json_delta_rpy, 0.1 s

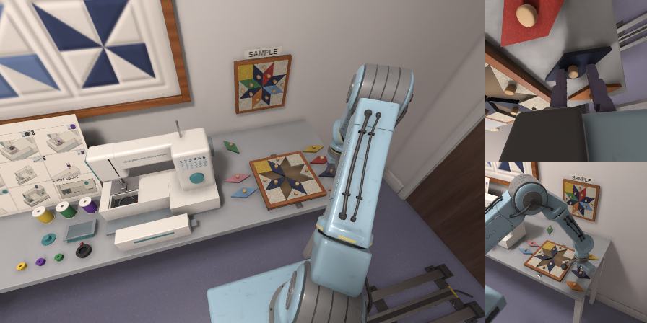R 484 -325 28, 0 1 -100, -33 -94 -1, 27. Camera 16 164 717, 65 -18 -74, -27 -96 0

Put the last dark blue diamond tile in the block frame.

{}
